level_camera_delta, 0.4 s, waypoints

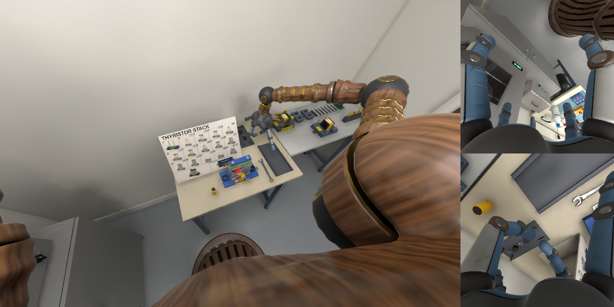R 182 737 662, 0 100 -1, -86 0 -51, 16, tips 0 -18 163, 141 0 162, 0 18 163, -146 0 157. L -522 338 -185, 0 100 0, 93 0 38, 195, tips 0 110 179, 110 0 179, 0 -110 179, -110 0 179. Base. Head -22 55. Camera 852, 0 82 57, 100 0 0

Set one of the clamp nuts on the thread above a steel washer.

R419564583500443500500t500500500i504500496m500500501r500500500 L499500500500500500500 B500500500 E500500
